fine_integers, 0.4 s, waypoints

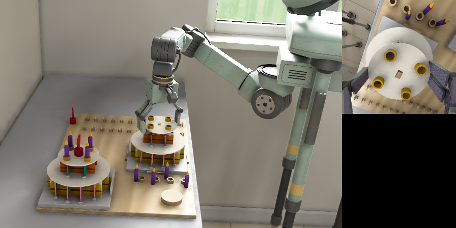R 564 249 926, 0 -1 -100, 80 60 -1, 108. Camera 336 1499 1570, 14 -89 -43, -98 -19 7
56430,24898,92640,14101,28034,-141,10793

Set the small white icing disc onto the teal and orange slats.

56444,24911,91684,14100,28029,-136,10665
